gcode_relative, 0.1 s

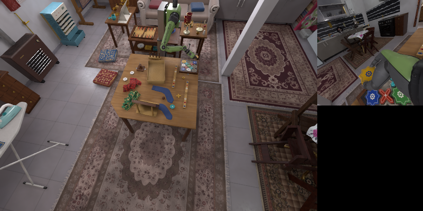R 460 -311 161, 62 44 -65, 58 -81 0, 32, tips 15 15 124, 15 80 125, 6 45 62, -11 43 56. Base. Camera 387 -1923 1482, -15 47 -87, 96 27 -3

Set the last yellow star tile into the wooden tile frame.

G91 G1 X1.7 Y-16.8 Z-9.8 A-0.4 B0.3 C-0.9 S16.8
